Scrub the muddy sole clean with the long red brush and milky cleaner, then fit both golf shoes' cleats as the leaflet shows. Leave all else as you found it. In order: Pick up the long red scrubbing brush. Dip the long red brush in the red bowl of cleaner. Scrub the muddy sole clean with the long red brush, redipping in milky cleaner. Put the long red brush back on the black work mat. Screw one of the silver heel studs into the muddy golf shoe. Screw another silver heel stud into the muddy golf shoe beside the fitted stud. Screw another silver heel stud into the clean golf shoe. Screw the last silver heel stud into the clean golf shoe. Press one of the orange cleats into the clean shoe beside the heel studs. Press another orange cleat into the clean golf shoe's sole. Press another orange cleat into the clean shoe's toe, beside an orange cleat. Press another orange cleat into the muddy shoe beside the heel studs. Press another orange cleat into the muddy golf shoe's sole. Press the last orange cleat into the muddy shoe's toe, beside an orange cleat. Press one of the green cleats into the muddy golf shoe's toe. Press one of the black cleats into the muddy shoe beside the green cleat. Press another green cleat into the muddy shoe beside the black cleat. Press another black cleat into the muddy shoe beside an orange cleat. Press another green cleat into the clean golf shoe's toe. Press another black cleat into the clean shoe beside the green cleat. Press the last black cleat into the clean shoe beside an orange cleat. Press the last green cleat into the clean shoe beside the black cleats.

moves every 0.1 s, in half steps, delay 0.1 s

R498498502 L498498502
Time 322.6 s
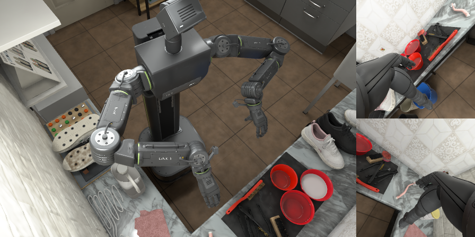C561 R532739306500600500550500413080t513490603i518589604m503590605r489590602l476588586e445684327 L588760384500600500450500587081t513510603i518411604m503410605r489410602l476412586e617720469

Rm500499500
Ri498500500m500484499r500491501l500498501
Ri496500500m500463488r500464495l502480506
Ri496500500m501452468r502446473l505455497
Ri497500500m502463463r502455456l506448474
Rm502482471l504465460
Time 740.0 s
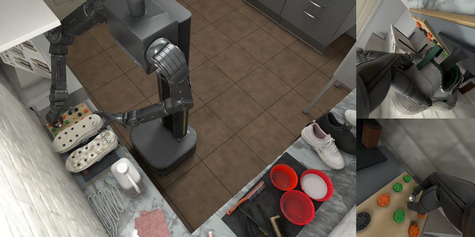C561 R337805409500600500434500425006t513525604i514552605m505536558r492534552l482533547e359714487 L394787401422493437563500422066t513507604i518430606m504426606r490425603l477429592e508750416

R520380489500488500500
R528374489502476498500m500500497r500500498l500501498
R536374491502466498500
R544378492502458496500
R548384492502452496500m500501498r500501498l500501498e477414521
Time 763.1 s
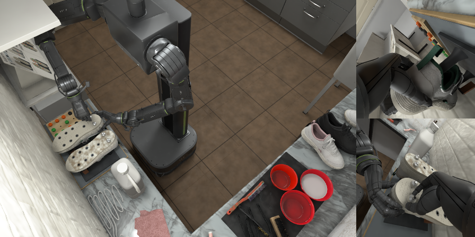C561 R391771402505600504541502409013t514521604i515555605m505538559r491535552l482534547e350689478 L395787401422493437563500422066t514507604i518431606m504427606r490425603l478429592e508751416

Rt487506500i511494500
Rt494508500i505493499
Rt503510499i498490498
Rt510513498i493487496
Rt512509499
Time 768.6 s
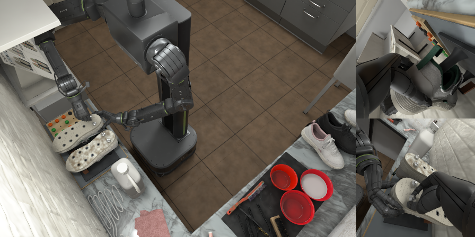C561 R391771402505600504541502409008t514524605i513552605m505538559r491535552l482534547e350689478 L395787401422493437563500422066t513507604i518431606m504427606r490425603l477429593e508751416

Rt499497500i502503500
Rt493499500i507501500
Rt488503500i511497500
Rt487506500i512495500
Rt493507500i507493500
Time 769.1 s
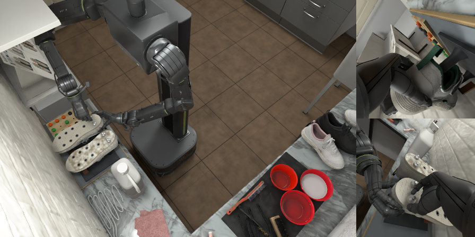C561 R391771402505600504541502409011t506522605i521554605m505538559r491535552l482534547e350689478 L395787401422493437563500422066t513507604i518430606m504427606r490425603l478429592e508751416

Rt501509499i499491498
Rt508512498i493487496
Rt510513497i492487495
Rt511508499i495491497
hold
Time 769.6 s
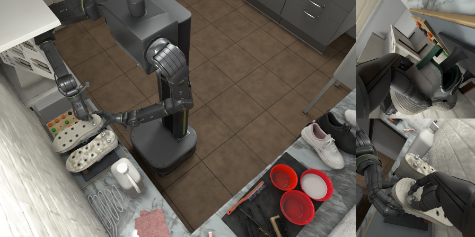C561 R391771402505600504541502409000t503529604i523547605m505538559r491535552l482534547e350689478 L395787401422493437563500422066t513507604i518431606m504427606r490425603l478429592e508751416

R502500500t512508498i496491496
Rt511509497i495490495
Rt511510496i494490495
Rt511511496
Ri495489495
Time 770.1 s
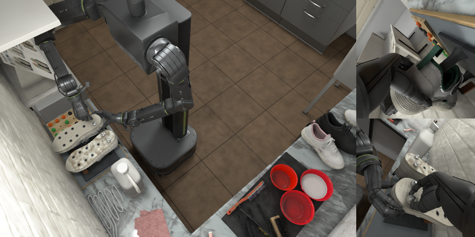C561 R391772402505600504541502409005t508526604i519549605m505538559r491535552l482534547e350690478 L395787401422493437563500422066t513507604i518430606m504427606r490425603l478429592e508751416

Rt509514495
hold
Rt503499499i499502500
Rt502496500i500505500
Rt500496500
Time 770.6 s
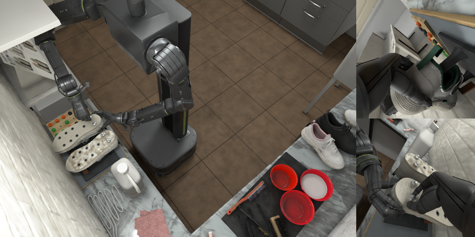C561 R391772402505600504541502409008t514524604i513552605m505538559r491535552l482534547e350690478 L395787401422493437563500422066t513507604i518430606m504427606r490425603l478429592e508751416

Rt495497500i505503500
Rt490501500i510499500
Rt487505500i513495500
Rt490507500i509493500 Lr500505500l499502501
Rt497509500i502492499
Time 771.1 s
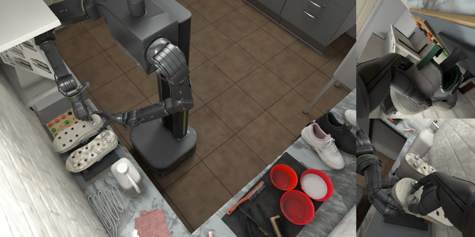C561 R391772402505600504541502409009t504523604i524553605m505538559r491535552l482534547e350690478 L395787401422493437563500422066t513507604i518430606m504427606r490425603l478429592e508751416

Rt506511499i495489497
Rt510513498i492487496
Rt511508499i494491497
Rt511507499 Ll501501500
Rt511508498
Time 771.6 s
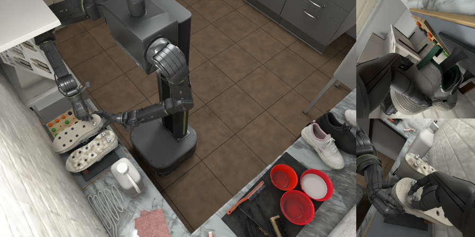C561 R391772402505600504541502409001t504529605i522547605m505538559r491535552l482534547e350690478 L395787401422493437563500422066t513507604i518431606m503427606r490425603l477429593e508751416

Rt511509497i495491496
Rt511510496i495490495
Rt511511496i495490495
Rt510513496i496489495
Rt509514495
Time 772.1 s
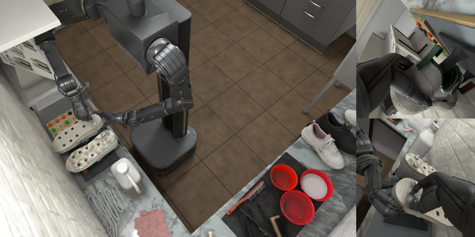C561 R391772402505600504541502409006t509525605i518550605m505538559r491535552l482534547e350690478 L395787401422493437563500422066t513507604i518430606m503427606r490425603l478428592e508751416

Rt508514495
Rt503500500i498501500
Rt502496500i498504500
Rt501496500i499505500
Rt498497500i503503500
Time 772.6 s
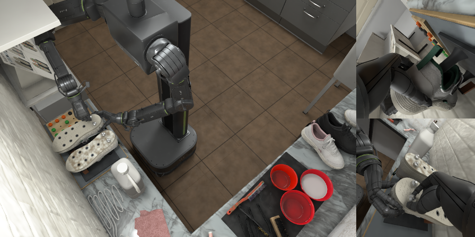C561 R391772402505600504541502409010t514523605i513553605m505538559r491535552l482534547e350690478 L395787401422493437563500422066t513507604i518430606m503427606r490425603l478428592e508751416

Rt492500500i508500500
Rt487503500i512496500
Rt487506500i511494500
Rt494508499i505493499
Rt503511499i498490498
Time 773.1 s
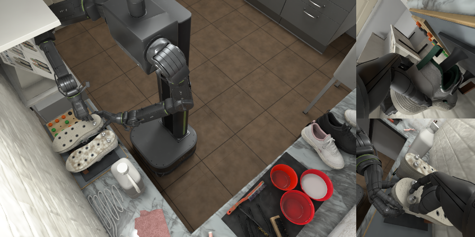C561 R391772402505600504541502409008t501524605i526551606m505538559r491535552l482534547e350690478 L395787401422493437563500422066t513507604i518430606m503427606r490425603l478428592e508751416

Rt510513498i493487496
Rt512508499
Rt511507499
Ri495492496
Rt510508498i494491496
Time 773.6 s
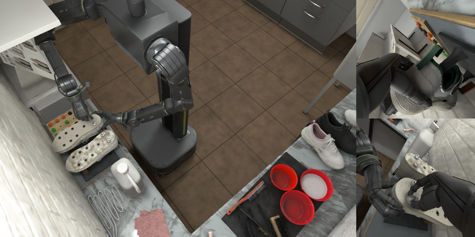C561 R391772402504600504541502409001t505529605i523546605m505538559r491535552l482534547e350689478 L395787401422493437563500422066t513507604i518431606m504427606r490425603l478428592e508751416

Rt511509497
Rt511510496i495490495
Rt511512495i496489495
Ri496488495
Rt509514495i497488495
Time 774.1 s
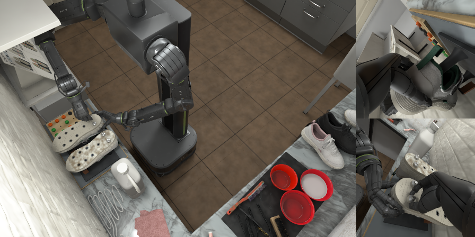C561 R391772402505600504541502409006t510525604i518550605m505538559r491535552l482534547e350690478 L395787401422493437563500422066t513507604i518430606m504427606r490425603l478428592e508751416

Rt504500500i496501500
Rt503498500i498503500
Rt502496500i499505500
Rt500497500i502504500
Rt494498500i506502500
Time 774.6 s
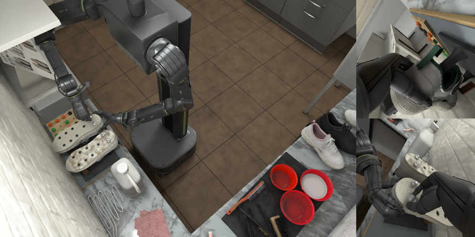C561 R391772402505600504541502409011t515522604i513554605m505538559r491535552l482534547e350690478 L395787401422493437563500422066t513507604i518431606m504427606r490425603l478428592e508751416

Rt489502500i511498500
Rt487505500i512494500
Rt491507500i508493500
Rt499509499i500491498
Rt507512499i494488497
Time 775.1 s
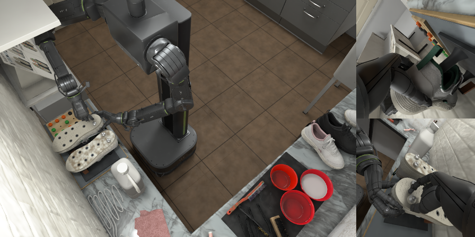C561 R391772402505600504541502409005t501526605i526550606m505538559r491535552l482534547e350690478 L395787401422493437563500422066t513507604i518430606m504427606r490425603l478428592e508751416

Rt510513497i492487495
Rt511508499i495491497
hold
Rt512508498i496491496
Rt511509497i494491495
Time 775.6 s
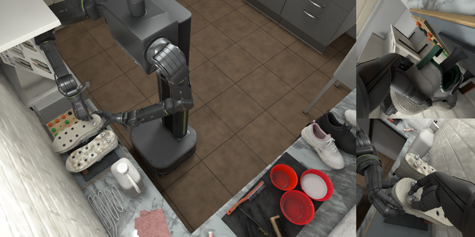C561 R391772402505600504541502409001t504528605i523547605m505538559r491535552l482534547e350690478 L395787401422493437563500422066t513507604i518431606m504427606r490425603l478428592e508751416

Rt511510496
Rt511511496
Rt510513496i497488496
hold
Rt508514495i498487495
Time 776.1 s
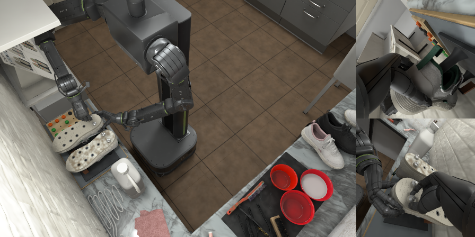C561 R391772402505600504541502409006t510525605i517551606m505538559r491535552l482534547e350690478 L395787401422493437563500422066t513507604i518430606m504427606r490425603l478428592e508751416

Rt504499499i497501499
Rt503496499i498504499
Rt501496500i499505500
Rt497497500i504503500
Rt491500500i509500500 Lt497467501m501515497l499502500
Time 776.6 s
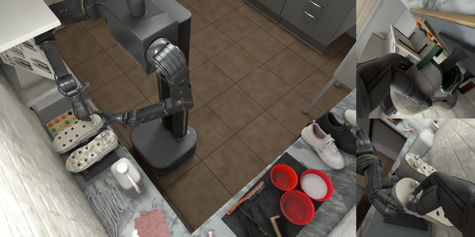C561 R391772402505600504541502409012t514521604i513555605m505538559r491535552l482534547e350690478 L395787401422493437563500422066t513507604i518430606m504427606r490425603l478428592e508751416

Rt487504500i512496500
Rt488506500i510494500
Rt496508500i504492499
Rt504511499i497489498
Rt510513498i493487496
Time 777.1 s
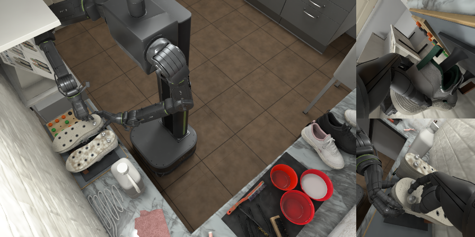C561 R391772402505600504541502409003t501527604i526549605m505538559r491535552l482534547e350690478 L394787401422493437563500422065t513507604i518431606m504427606r490425603l477429592e508751416

Rt512508499 Lt497467502l500503500
hold
Rt511508498i495491496
Ri494491496
Rt511510497i494490495
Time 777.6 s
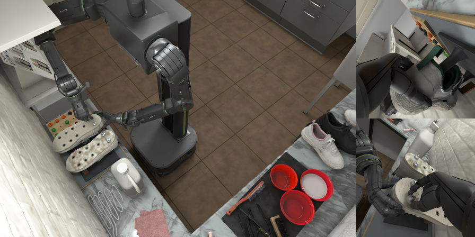C561 R391772402505600504541502409002t505528604i523547605m505538559r491535552l482534547e350690478 L394787401422493437563500422066t513507604i518431606m504427606r490425603l477429592e508751416

Rt511511496i494490495
hold
Rt510513495i497488495
Ri498487495
Rt503500500i497501500
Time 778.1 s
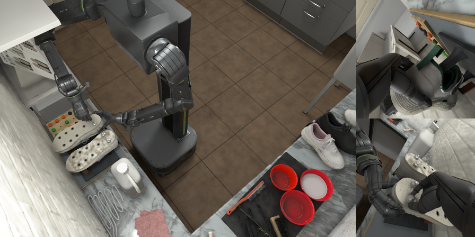C561 R391772402505600504541502409007t512525605i515551605m505538559r491535552l482534547e350690478 L394787401422493437563500422066t513507604i518431606m504427606r490425603l477429592e508751416

Rt502497500i498503500 Lt497467502l500504501
Rt501496500i499505500
Rt498497500i502503500
Rt493499500i507501500
R502500500t488503500i512497500 Ll500502500
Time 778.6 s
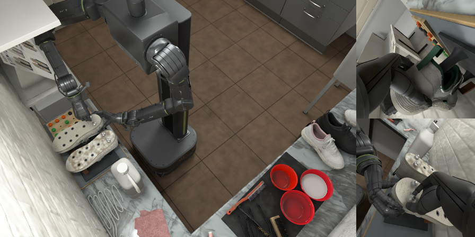C561 R391772402505600504541502409013t513521605i514555605m505538559r491535552l482534547e350690478 L394787401422493437563500422066t513507604i518431606m504427606r490425603l477429592e508751416

Rt487506500i512495500
Rt493507499i507493499
Rt501510499i499491498
Rt509512498i494487496 Ll500504501
Rt510512498i492487496
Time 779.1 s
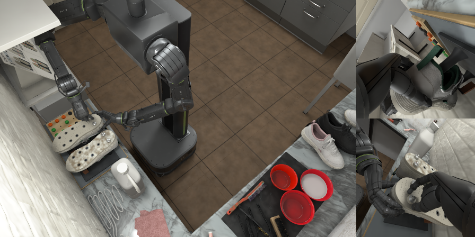C561 R391772402505600504541502409001t502529604i525547604m505538559r491535552l482534547e350690478 L394787401422493437563500422066t513507604i518431606m504427606r490425603l477429592e508751416

Rt511507499i494491497
Rt511507499 Lm500514498l500502500
Rt511508498
Rt511510497i495490495
Rt511511496 Ll500503501
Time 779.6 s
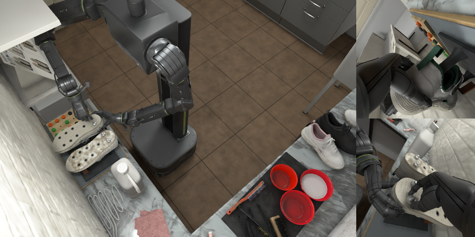C561 R391772402505600504541502409003t505527605i522548605m505538559r491535552l482534547e350690478 L394787401422493437563500422066t513507604i518431606m504427606r490425603l478429592e508751416

Rt511512496i495489495
hold
Rt509514495i497488495
hold
Rt504498500i498502500
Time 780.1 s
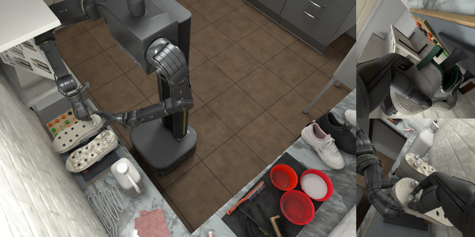C561 R391772402505600504541502409007t512525605i514551605m505538559r491535552l482534547e350690478 L394787401422493438563500422066t513507604i518431606m504427606r490425603l478429592e508751416

Rt502496500i500505500
Rt500496500
Rt495497500i505503500
Rt489501500i510499500
Rt486505500i512495500
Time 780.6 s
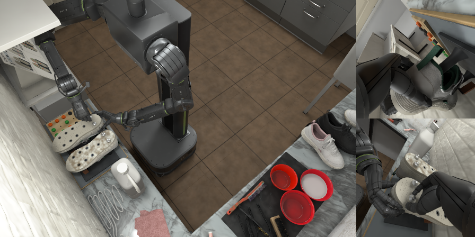C561 R391772402505600504541502409013t512521605i515556605m505538559r491535552l482534547e350690478 L394787401422493438563500422066t513507604i518431606m504427606r490425603l477429592e508751416

Rt490507500i509493500
Rt498509499i502492499
Rt507511498i496489497
Rt510513498i492487496
Rt511508499i494490497
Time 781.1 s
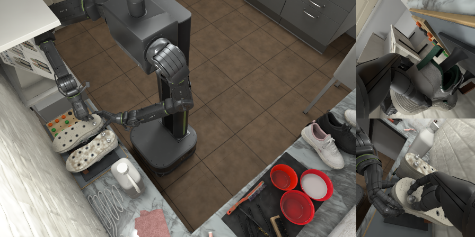C561 R391772402504600504541502409000t503529604i524547605m505538559r491535552l482534547e350690478 L394787401422493438563500422066t513507604i518431606m504427606r490425603l477429592e508751416

Lt498467502m500514497l501502500
Rt511508498i496491496
Rt511509497i495490495
Ri494490495
Rt511511496
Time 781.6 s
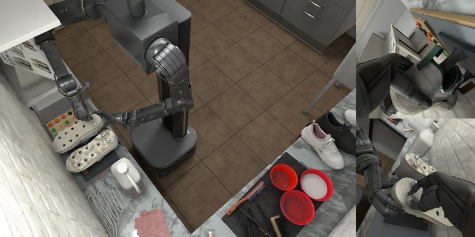C561 R391772402505600504541502409003t506527605i521548606m505538559r491535552l482534547e350690478 L394787401422493437563500422066t513507604i518431606m504427606r490425603l478429592e508751416

Ri496489495
Rt509513495i497488495
Rt508514495
Rt504499500i497501500
Rt502496500i499504500
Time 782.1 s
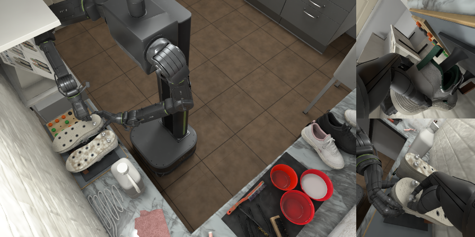C561 R391772402505600504541502409007t513525604i513551605m505538559r491535552l482534547e350690478 L394787401422493437563500422066t513507604i518431606m504427606r490425603l478429592e508751416

Rt501495500i500505500
Rt497497500i503503500
Rt491500500i508500500
Rt487504500i512496500
Rt488506500i511494500
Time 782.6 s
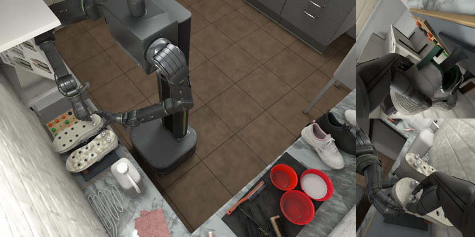C561 R391772402505600504541502409013t509521605i518555606m505538559r491535552l482534547e350690478 L394787401422493437563500422066t513507604i518431606m504427606r490425603l478429592e508751416

Rt495508499i506493499
Rt503510499i498490498
Rt509513498i493487496
Rt512509499
hold
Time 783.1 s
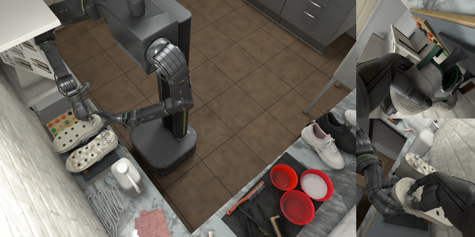C561 R391772402505600504541502409000t503529604i524546605m505538559r491535552l482534547e350690478 L395787401422493437563500422066t513507604i518431606m504427606r490425603l478429592e508751416

Ri495491496
Rt510508498i494491496
Rt511509497i494491495
Rt511510496i494490495
Ri495489495
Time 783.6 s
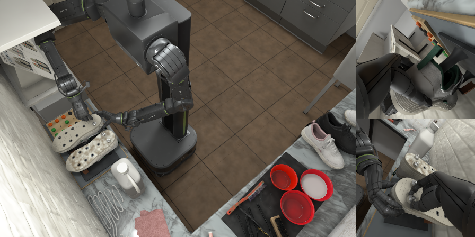C561 R391772402504600504541502409004t507526605i520549605m505538559r491535552l482534547e350690478 L394787401422493437563500422066t513507604i518431606m504427606r490425603l478429592e508751416

Rt509513495
Rt508514495
Rt503500500i497501500 Ll499503501
Rt503498500i498503500
Rt502496500i498505500
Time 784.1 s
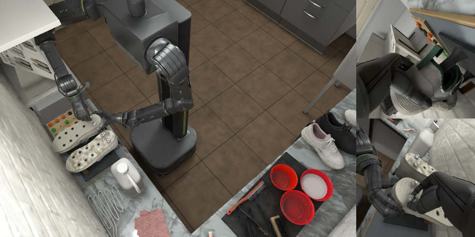C561 R391772402505600504541502409008t513524605i514552606m505538559r491535552l482534547e350690478 L394787401422493437563500422066t513507604i518431606m504427606r490425603l477429592e508751416

Rt500496499i501503499 Lr501505500l500502500
Rt494498500i506502500
Rt489502500i511498500
Rt486506500i512495500
Rt491507500i508493500
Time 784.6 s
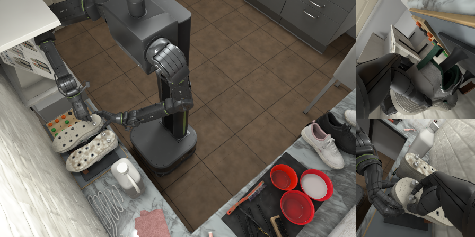C561 R391772402505600504541502409012t507521605i521555605m505538559r491535552l482534547e350690478 L395787401422493437563500422066t513507604i518431606m504427606r490425603l477429592e508751416

Rt499509500i501491499
Rt508512499i495488497
Rt510513498i492487496
Rt511508499i494491497
Rt511507498
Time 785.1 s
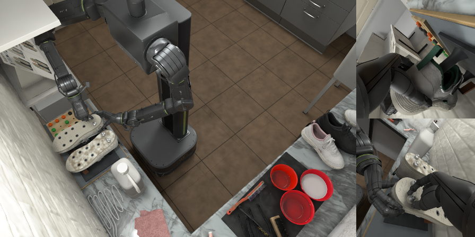C561 R391772402505600504541502409000t503530605i523547605m505538559r491535552l482534547e350690478 L395787401422493437563500422066t514507604i518431606m504427606r490426603l477429592e508751416

R502500500i495491496
Rt511509497i495490495
Ri495490495
Rt510512496i495489495
Rt510512496 Lr500505500l501503500
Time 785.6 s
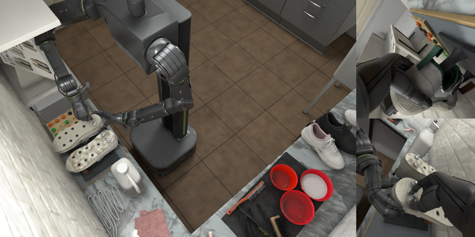C561 R391772402505600504541502409004t508526605i520549605m505538559r491535552l482534547e350690478 L394787401422493437563500422066t514507604i518431606m504427606r490425603l477429592e508751416

Rt509513495
Rt508514495
Rt502499499i498502499
Rt501496500i499505500
Rt500496500
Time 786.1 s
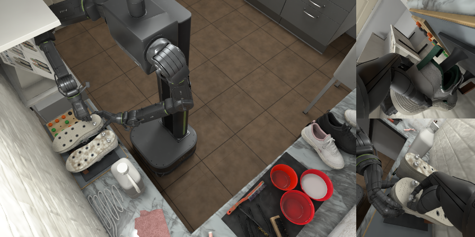C561 R391772402505600504541502409008t513524604i514552605m505538559r491535552l482534547e350690478 L395787401422493437563500422066t514507604i518431606m504427606r490426603l478429592e508751416

Rt497497500i504503500
Rt491501500i508499500
Rt488504500i511496500
Rt489506500i509494500
Rt497508499i504493499
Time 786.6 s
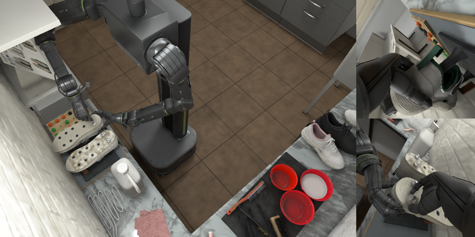C561 R391772402505600504541502409010t504523605i523553605m505538559r491535552l482534547e350690478 L395787401422493437563500422066t514507604i518431606m504427606r490426603l478429592e508751416

Rt505511499i497489498
Rt510513498i493487496
Rt511508499
hold
Rt510507499
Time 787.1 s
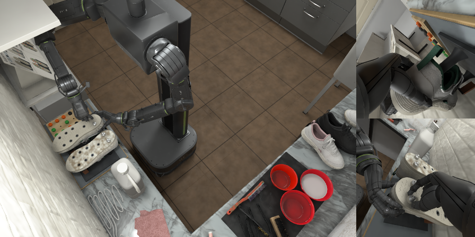C561 R391772402505600504541502409000t504529604i523547605m505538559r491535552l482534547e350690478 L395787401422493437563500422066t514507604i518431606m504427606r490426603l478429592e508751416

hold
Ri495491496
Rt510508498
hold
hold
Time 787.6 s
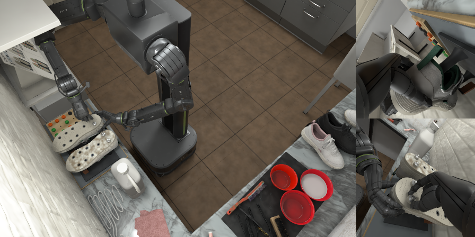C561 R391772402505600504541502409002t505527605i522548605m505538559r491535552l482534547e350690478 L395787401422493437563500422066t514507604i518431606m504427606r490426603l478429592e508751416

hold
Rt506512497i496489495
Rt502507498i498494497
Rt497500499i502501499
Rt497497500i504504500
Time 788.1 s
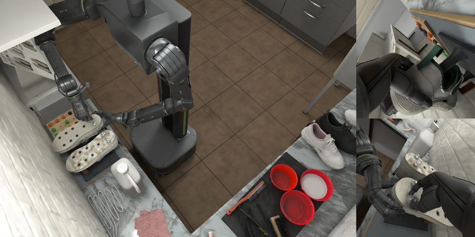C561 R391772402505600504541502409003t505527604i521549605m505538559r491535552l482534547e350690478 L394787401422493437563500422066t514507604i518431606m504427606r490426603l478429592e508751416

Rt499496500i501504500
Rt503495500i496505500
Rt508495500i492504500
Rt509496500i491503500
Rt499501500i501500500
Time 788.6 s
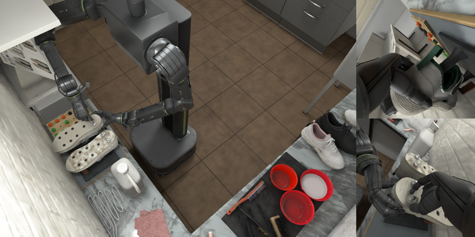C561 R391772402505600504541502409012t508521604i518555605m505538559r491535552l482534547e350690478 L395787401422493437563500422066t514507604i518431606m504427606r490426603l478429592e508751416

Rt502501500i497502500m500499503r500499502l500500501
Rt502501500i497502500m500499504r500499503
Rt504503500r500499503l500499502
Rt502505500i497498500
Ri499497500
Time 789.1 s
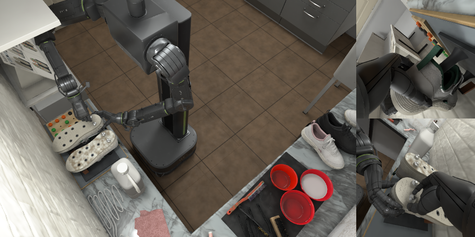C561 R391772402505600504541502409011t512523604i513557605m505536562r491534555l482533549e350690478 L395787401422493437563500422066t514507604i518431606m504427606r490426603l478429592e508751416

Rt500499500i500496500
Rt500499500i500496500
Ri500496500
Ri500496500
Rt500503499i500498499
Rt501508498i501494498m500500499r500500499l500500499
Rt501512497i502490496m500500497r500500497l501500498 Lt497467502l500504501
Rt501512497i502489496
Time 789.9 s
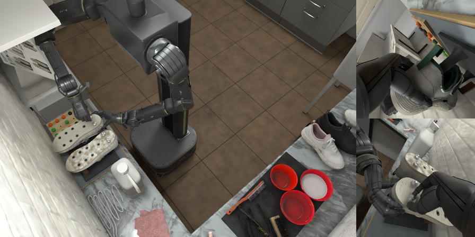C561 R391772402504600504541502409007t513525604i513552605m505537562r491534554l482533549e350690478 L395787401422493437563500422066t514508604i518431606m504427606r490426603l478430592e508751416

Rm500500497l501501498
Rm500500497r500500498l501500498 Lt496467502l500502500
Rr500500498
Rm500500497r500500498l500500498
hold
Rm500500497r500500498l500500498 Ll501504501
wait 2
Rm500501498r500501498l500501499 Ll500502500
